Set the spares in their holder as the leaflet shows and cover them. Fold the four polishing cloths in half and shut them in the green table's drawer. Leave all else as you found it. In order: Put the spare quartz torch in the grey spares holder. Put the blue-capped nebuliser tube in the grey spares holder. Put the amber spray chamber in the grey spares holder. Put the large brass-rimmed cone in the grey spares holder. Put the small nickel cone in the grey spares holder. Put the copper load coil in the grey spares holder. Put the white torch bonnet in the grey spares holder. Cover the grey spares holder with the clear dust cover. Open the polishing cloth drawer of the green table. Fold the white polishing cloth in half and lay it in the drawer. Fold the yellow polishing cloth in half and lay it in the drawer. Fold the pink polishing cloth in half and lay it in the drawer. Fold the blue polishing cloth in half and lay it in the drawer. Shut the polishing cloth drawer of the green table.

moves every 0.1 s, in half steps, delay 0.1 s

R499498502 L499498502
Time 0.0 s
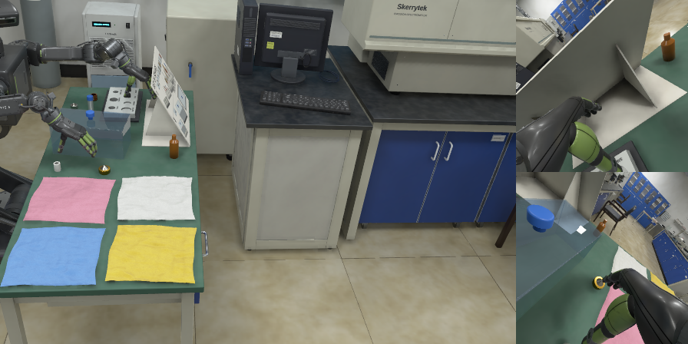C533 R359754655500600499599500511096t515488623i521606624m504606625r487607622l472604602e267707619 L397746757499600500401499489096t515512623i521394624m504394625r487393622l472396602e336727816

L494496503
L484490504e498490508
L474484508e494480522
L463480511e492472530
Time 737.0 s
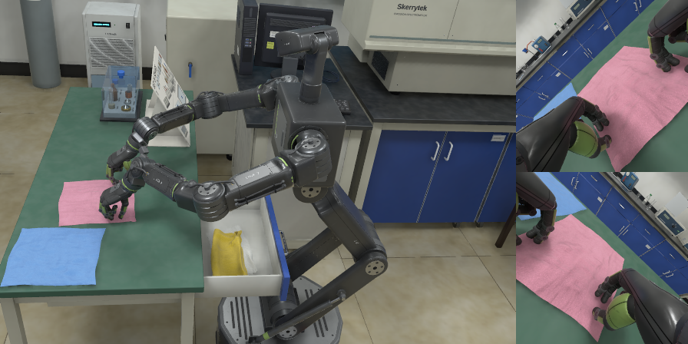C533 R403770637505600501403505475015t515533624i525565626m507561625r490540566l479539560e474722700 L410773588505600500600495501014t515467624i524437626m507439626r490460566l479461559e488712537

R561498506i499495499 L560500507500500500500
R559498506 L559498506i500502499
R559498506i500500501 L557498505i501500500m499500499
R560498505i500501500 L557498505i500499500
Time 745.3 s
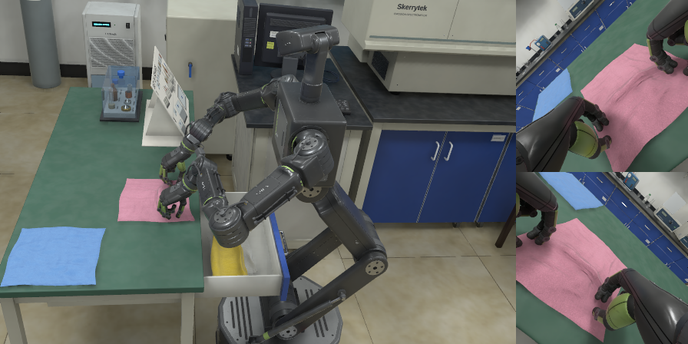C533 R447771642504600501403505476013t515533624i523560625m506562625r490540566l479539560e491730721 L454773595505600500600495501015t515468624i524437625m506439625r490460566l479461559e501721522

Lm500499500
Rm500498500
hold
R500496500500500500500i500501500
R500490500501500498500
R496488500499498497500
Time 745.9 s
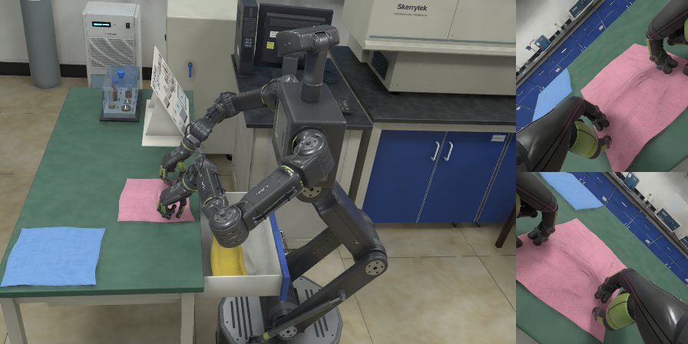C533 R447770642505600501403505476013t515533624i524561625m506561625r490540566l479539560e491730721 L454773595505600500600495501014t515468624i524439625m506438625r490460566l479461559e501721522

R488488497
R479490497m500501500
R473494496
R473498496
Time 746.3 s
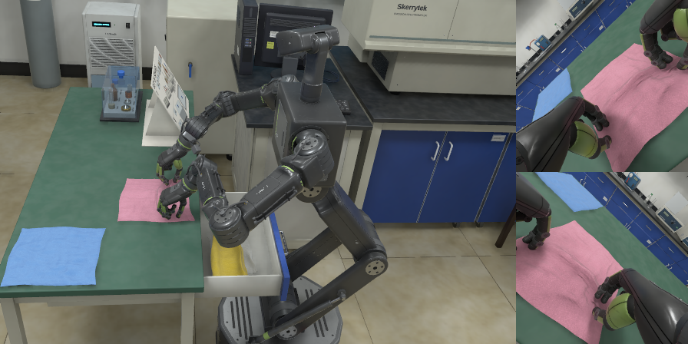C533 R444768642506600501403506475013t515533624i524562625m506561625r490540566l479539560e489729720 L454773595505600500600495501014t515468624i524439625m506438625r490460566l479461559e501721522

R474502497
R479506497
R485510498 Li500502499
R492510498
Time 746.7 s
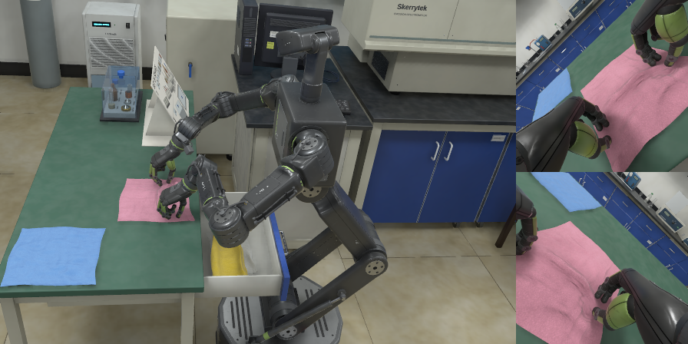C533 R438770641506600501403506475014t516533624i524562625m506561625r490540566l479539560e488729718 L454773595505600500600495501014t515468624i524439625m506438625r490460566l479461559e501721522

hold
Li500502500
Rt499500500
Lm500501501
R502502501 Li500501500
L504504500
Rt500501500
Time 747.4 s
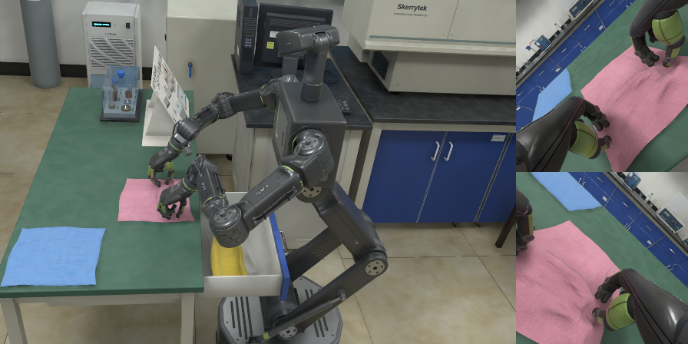C533 R437771641506600501403506475014t515532624i524561625m506561625r490540566l479539560e488730718 L454773595505600500600495501013t515468624i524440625m506438625r490460566l479461559e501721522

R502504501
Li500499500
hold
L504504500
Li500499500m501501500
hold
R506504501 L506504501
R511504502i500501501 L508504502
R515504502t501502500 L511504502
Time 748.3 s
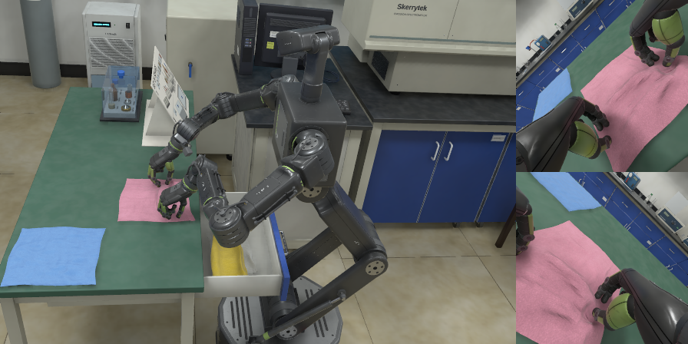C533 R438771641505600501403505475014t515532624i524562625m506561625r490540566l479539560e488730718 L454773595505600500600495501014t515468624i524439625m507439625r490460566l479461559e501721522

R522504501501500498500 L515504502
R529506503 L520504502m499501500
R535506504t500499500i500496499 L522504501
R537506503i500494498 L524504502
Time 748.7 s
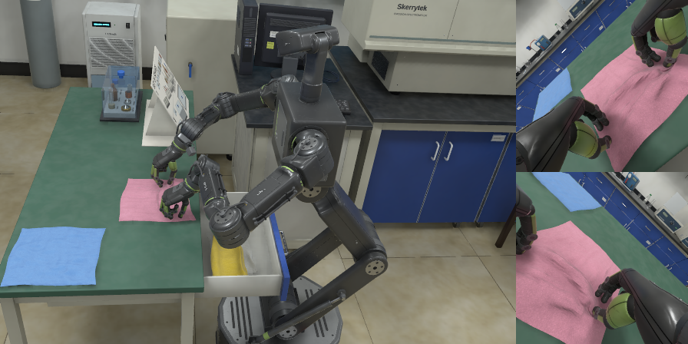C533 R441770641505600500403505475015t516534624i524566627m506561625r490540566l479539560e489730719 L456773595505600500600495501015t515468624i524436626m506439625r490460566l479461559e501721522

R537504503i499493498 L524504502i499504500
R536504505i499494498 L524504502m500499500
R535502504i499496499 L524506502i499506499
R533502503t499498500 L522506501i499507498
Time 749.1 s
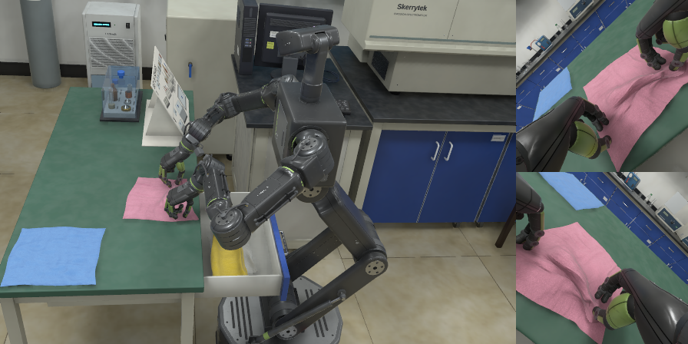C533 R448771642505600501403505475012t515533624i524560625m506562625r490540566l479539560e491731721 L460773596505600500600495501016t515468624i524435627m506439625r490460566l479461559e502722521

R533502503i500501500m500499500 L524506502i499507498
R533502503i500502501 L524504502i499506498
R535504504 L522504501i500505498
R535504504m500498500 L521502500i500504499
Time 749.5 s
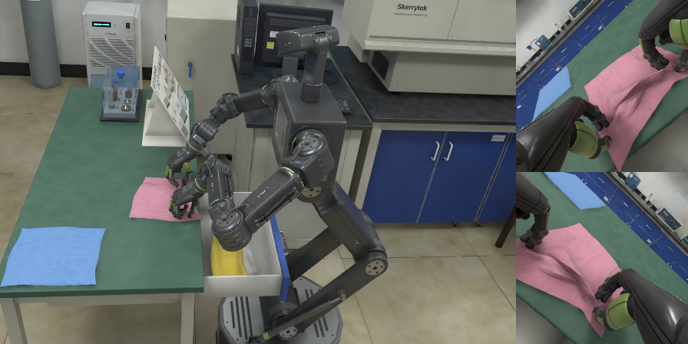C533 R454771643505600501403505475014t515532624i523561625m506562625r490540566l479539560e493732723 L464773596505600500600495501014t515468624i523440625m506437625r490460566l479461559e503723521

R536504502m500499500 L522502501m500502500
R537504503i500497499 L522504501i500501500
R536504505t500501500i500496499 L521504500i500499500
R533504503i500495498 L521504500501500498500i500497501m500503500
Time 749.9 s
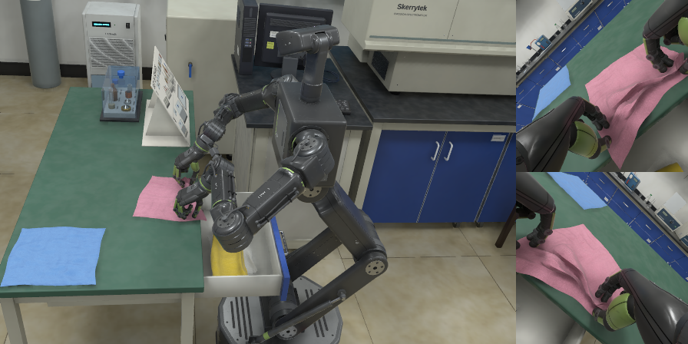C533 R460771643505600501403505475016t515532624i524564626m506561625r490540566l479539560e495733724 L468773597505600500600495501013t515468624i523443624m506437625r490460566l479461559e503724521

R530502504 L520504502i500497501
R527502502i500496499 L518504501m500504499
R520502502 L515504502i500499500
R513502501 Lm500504499
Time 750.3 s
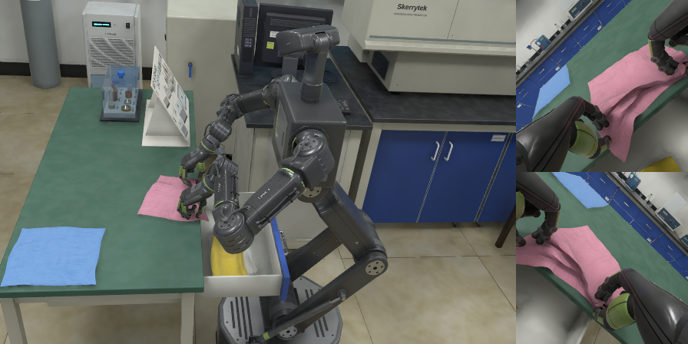C533 R465771644505600501403505475013t515533624i524561625m506562625r490540566l479539560e497733725 L470773597505600500600495501014t515468624i523439625m506438625r490460566l479461559e504725521

L507502500
Lm500499500
Lm500498501
hold
R503498499500500500500t500498500i499500499m500501499 Li501503499
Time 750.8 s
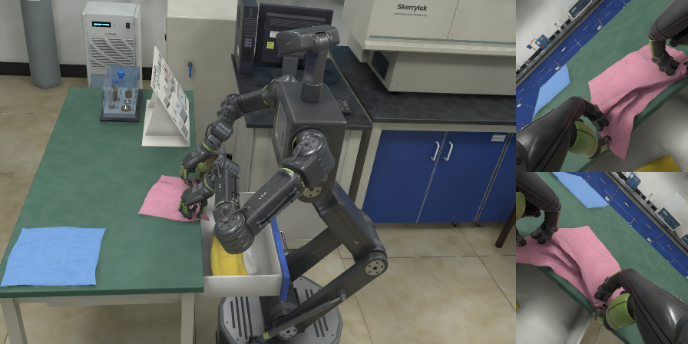C533 R466771644505600501403505475014t515532624i524561625m506562626r490540566l479539560e497734725 L471773597505600500600495501015t515468624i523437626m506439625r490460566l479461559e504725520

R504496500501500498500i499501499
R504492500t500495500i499506500m500505500 Lm500499500
R503484499i500506501
R501476498t500495500i501506501m500505500 Li499499500
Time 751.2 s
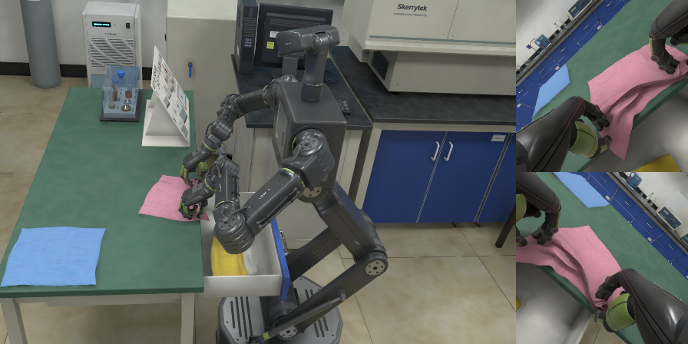C533 R466770644506600501403506475020t515529624i523564625m506565625r490540566l479539560e497734725 L471773597505600500600495501014t515468624i524440625m506439625r490460566l479461559e504725521

R501472498502500501500m500503500
R500472500t500496500i500504500m500504500
R499472502501500498500 Li500499501
R497470501t500496500i500503500m500503500
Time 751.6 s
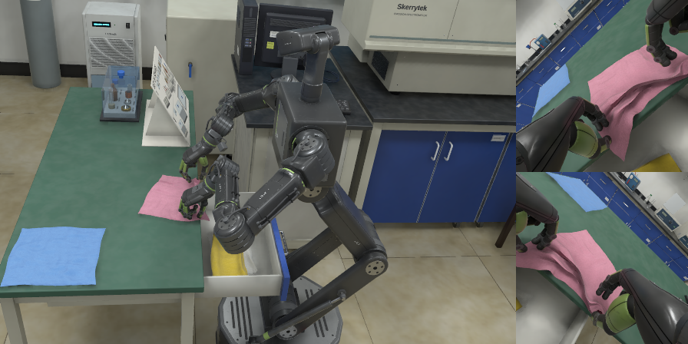C533 R466764644506600502403506475030t515524624i524570625m506570625r490540566l479539560e495732724 L471773597506600500600494501014t515468624i523439625m506439625r490460566l479461559e504725521

R497470501i500502500
R496472500t501497500i500503500m500503500
R496476500501500498500 Lm500500501
R497480501t500498500i500502500m500502500
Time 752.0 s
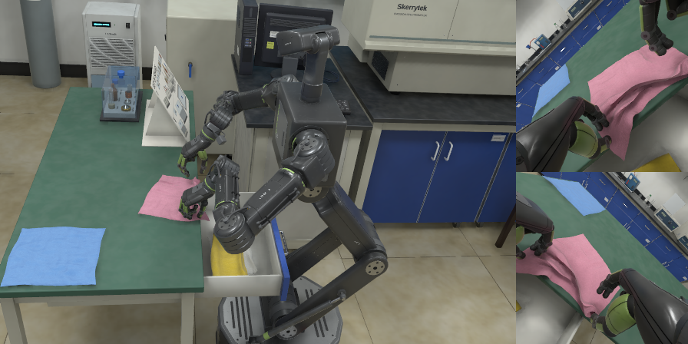C533 R465759645507600502403507475037t515521624i524573625m506573625r490540566l479539560e492730723 L471773597506600500600494501014t515468624i523439625m506438625r490460566l479461559e504725521

R497484501
R497490501
R500496500
hold
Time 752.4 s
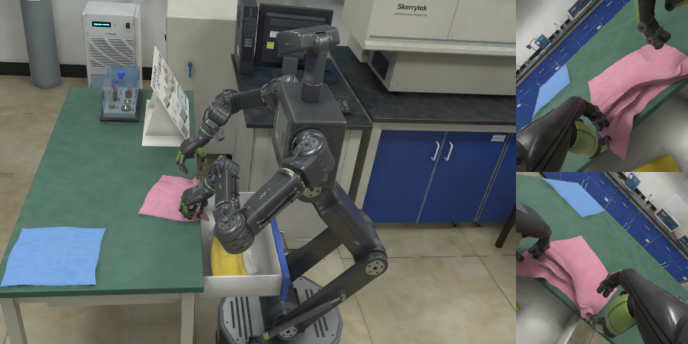C533 R464756645507600503403508476040t515520624i524574625m506574625r490540566l479539560e491729723 L471773597506600500600494501014t515468624i523439625m506439625r490460566l479461559e504725521

Li501498500
hold
Lm501499500
hold
R500498500t500503500i500499500m500499500 Li500499501
R495500501499500497500t501507499i500497499m500497499r500500498l500500499
R485500505t500502500i500499500m500499500r499500500l500501500
R478502506500502496500t501510498i500495499m500495499r500500499l500500499 Lm499500500
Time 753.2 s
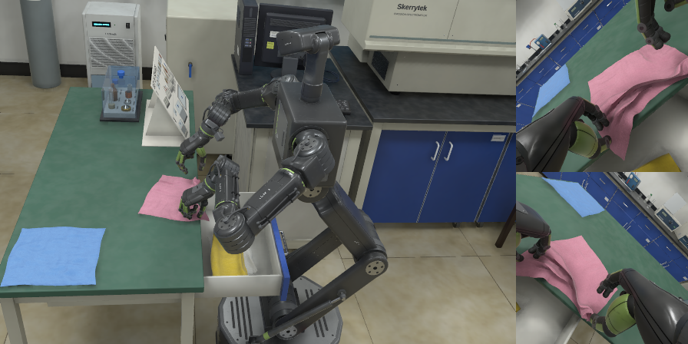C533 R464756645508600502403509475036t515522624i524573625m506573625r490540566l479539559e491728723 L471773597505600500600495501014t515468624i524438626m507438625r490460566l479461559e504725521

R473506507500502496500t500502501i500497501m500496501r500500501l500500501
R470510508500500496500i500497501 Li500499500
R470512508500500496500t499500501i500497501m500496501
R470514508502500497500t499500500i500499500m500499500
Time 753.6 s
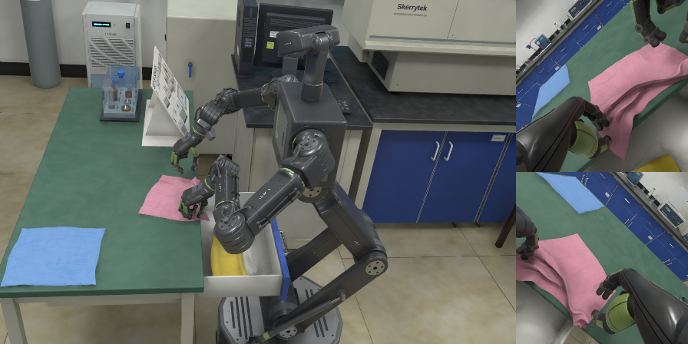C533 R458758646512599502404512476027t516527624i524569626m506569625r490540566l478539560e491728724 L471773597505600500600495501014t515468624i524439626m506438625r490460566l479461559e504725520

R471516506502500497500t500508498i500495499m500496499r500500499l501500499
R472516504500500496500t500503500i500495500m500496500r500500501l501500500
R474518505t500503500i500495500m500495500r500500501
R475522504501500498500t500503499i500498499m500498499r500500499l500500499 Lm500501500
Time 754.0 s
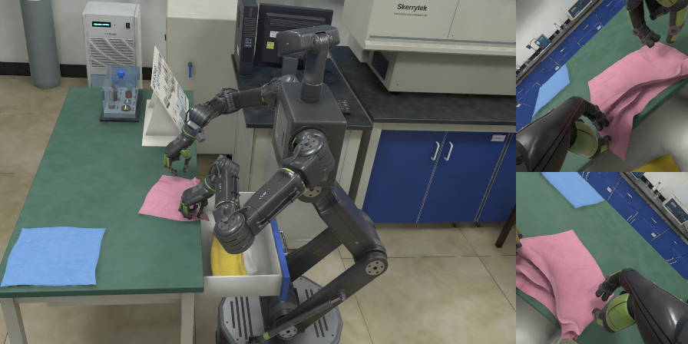C533 R451762648516599503404516476018t515531624i524565625m506565625r490540566l479539559e491728723 L471773597506600500600494501014t515468624i524438625m506438625r490460566l479461559e504725521

R479524504t501512497i499494498m500494498r500500497l500500498
R486522501t500501500i500498500m500499500r500500499l500501500
R493520500500500500500t501507498i499495499m500495499r500500499l500500499e500500500
R498516499t499494502i501502501m500502501r500500502l500500501
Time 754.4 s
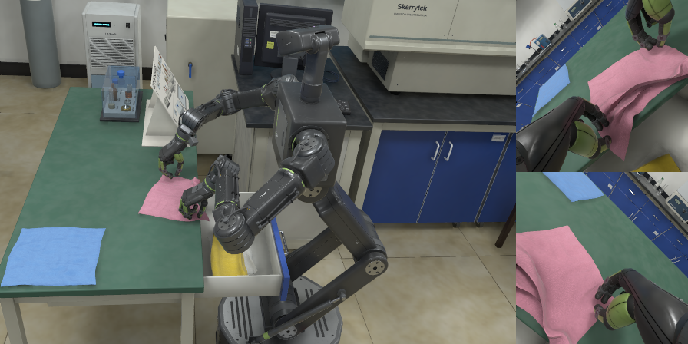C533 R446767649517598504404517476006t516538622i523559624m506559624r490540564l479539558e491729723 L471773597506600500600494501014t515468624i524439625m506439625r490460566l479461559e504725521

R500510500
hold
hold
hold
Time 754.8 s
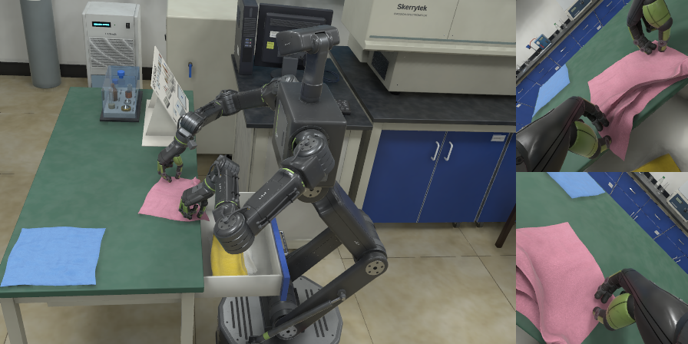C533 R446770649517598504404517476014t515532624i524561625m506561625r490540566l478539559e491729723 L471773597506600500600494501014t515468624i524438625m506439625r490460566l479461559e504725520

R503498499
R503500499 Li500500501m501500501
R503502499
R503502499
R503502499 Lm500499500
R502502501 Li500499500
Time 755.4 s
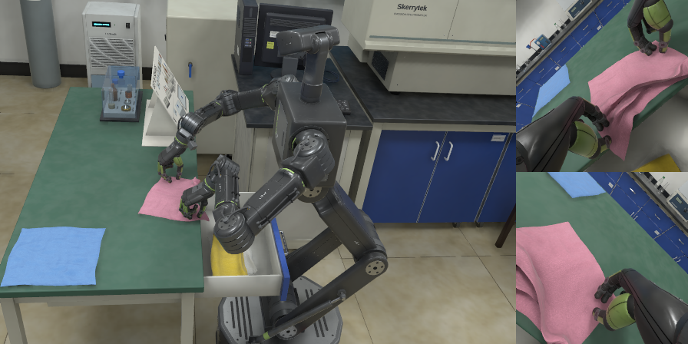C533 R446770649517598504404517476014t515532624i524561625m506561625r490540566l478539559e491729723 L471773597505600500600495501014t515468624i524439626m507439626r490460566l479461559e504725520

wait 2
Li500499500
R500502500i499501500
R496502500
R489502498 Lm499500499
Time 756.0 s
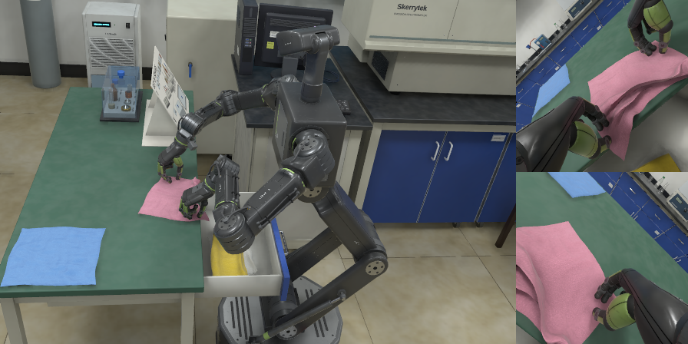C533 R446770649517599503404517476013t515532624i524560625m506561625r490540566l478539559e491729723 L471773597505600500600495501014t515468624i524438626m507439625r490460566l479461559e504725520

R483502497i500502501 Li500500499
R480502495 Lm499500500
R476502493i501505502m500503502
R474502494i501507502 Li500499500m500499500
